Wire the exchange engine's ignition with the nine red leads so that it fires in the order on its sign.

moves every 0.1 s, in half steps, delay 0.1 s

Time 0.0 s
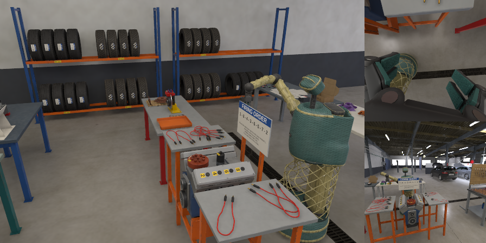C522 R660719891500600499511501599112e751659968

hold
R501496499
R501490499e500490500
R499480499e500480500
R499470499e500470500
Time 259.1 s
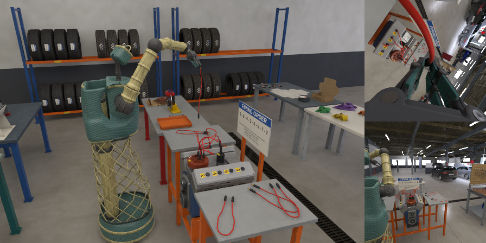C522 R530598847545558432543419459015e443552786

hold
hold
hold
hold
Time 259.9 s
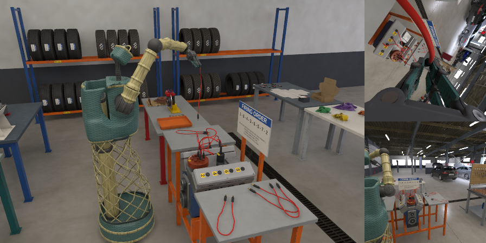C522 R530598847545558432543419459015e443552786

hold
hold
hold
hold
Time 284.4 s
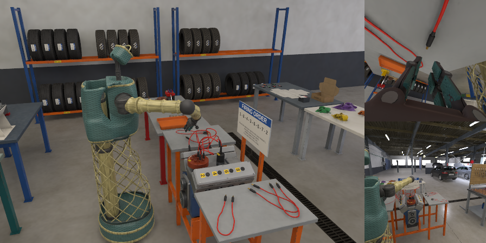C522 R508755845463574556417501445028e504657710

R500534500507504507500
R500520500
R500508500
R497504500501500501500
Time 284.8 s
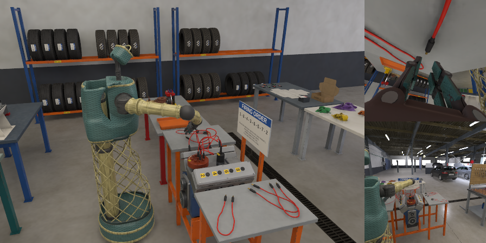C522 R508760845462571559416500446028e504662709

hold
hold
hold
R500508503
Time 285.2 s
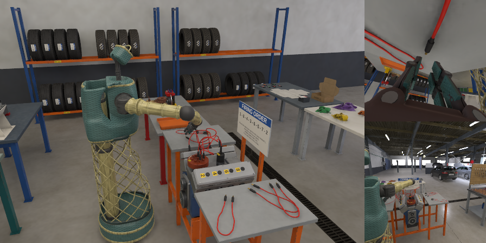C522 R508760845461570560416500446028e504663709

R500518503
R499534504
R500544506e503532511
R501544504e501530507
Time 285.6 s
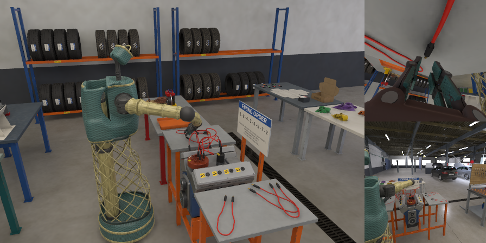C522 R508767846461570560416499446028e504668711

R500536503500502497500e501520507
R499522501e501512507
R499512501
R500502500500500500500
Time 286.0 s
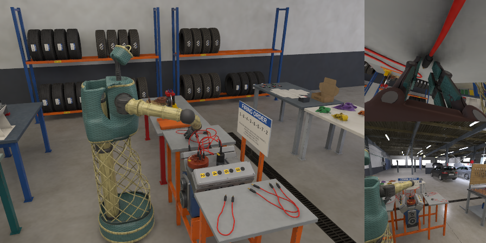C522 R508772846462571560415500447028e504671712

R499502501
hold
hold
R500502500500500500472
hold
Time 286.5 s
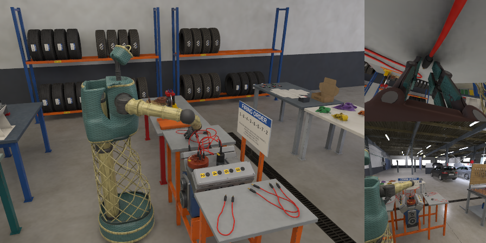C522 R508772846462571560416500446028e504671712

hold
hold
hold
hold
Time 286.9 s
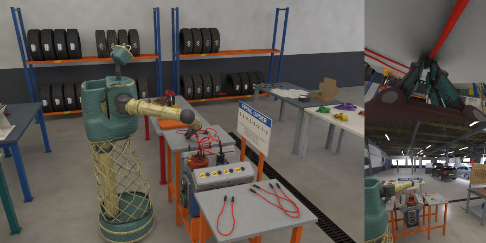C522 R508772846462571560416500446015e504671712

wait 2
R500492503
R500480500
R500460494501498496500
R499442487503496492500e493460476
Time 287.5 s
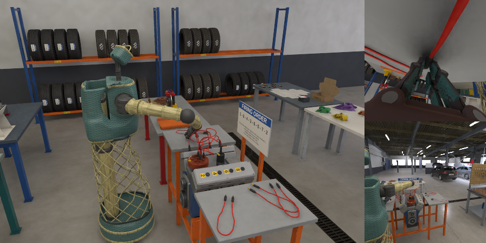C522 R508771846462571560415500447015e504670712

R496422473503492486500e487448457
R495410460506490480500e477434442
R495400446506486475500e467430429
R494398436508484470500e456434417
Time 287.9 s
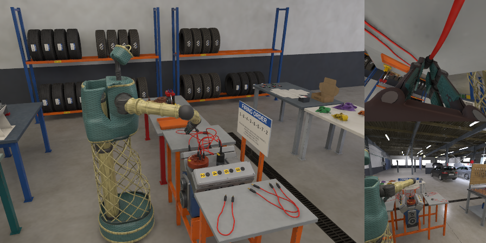C522 R508755840467573560419511443015e501658703

R494398433508484470500e449440413
R494400433508484470500e443450413
R495400435506482469500e440456418
R494398433505482468500e433460417
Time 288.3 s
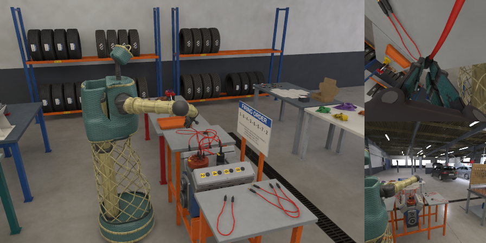C522 R506733826477575562430531436015e491645684

R493396432502482467500e431470420
R494394431502482467500
R494398431502482467500
R495404429502482467500
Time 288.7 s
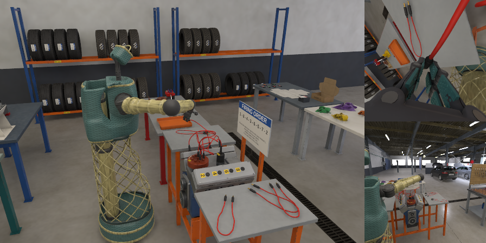C522 R505708810489578562451550428015e471637662

R494418422500482469500e418512424
R491434414499482470500e414530422
R492454399498482469500
R492470388496482467500
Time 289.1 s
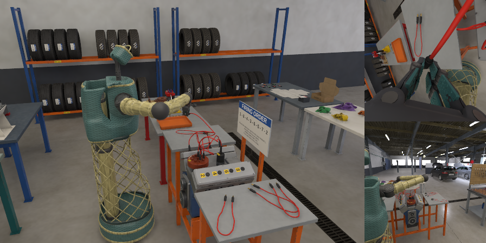C522 R503694795498579562471559424015e457640650

R489482382496482467500
R488486378496480467500
R489488380495482469500
R491490381492482469500
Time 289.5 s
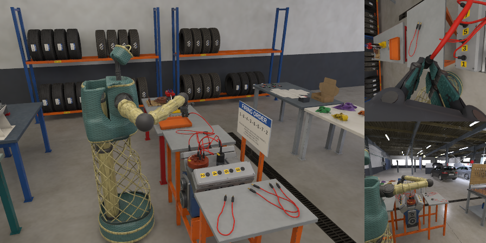C522 R500688767510578561500561421015e426658631

R491490378491482467500
R489488377489482469500
R488488375489484469500e393580487
R489490377489484469500
